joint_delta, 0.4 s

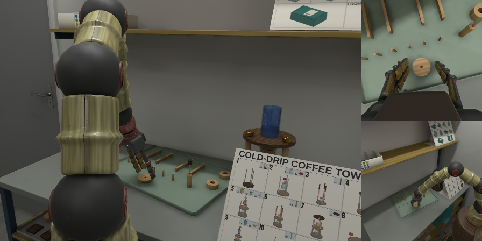R joints -17 20 32 91 -39 30 88, 653 101 870, 29 -24 -93, -63 -78 0, 78. Torso joints 188. Base. Camera -361 -225 1397, 94 17 -28, 19 -98 2

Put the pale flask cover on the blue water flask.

R500507511495484489517500 B500500500
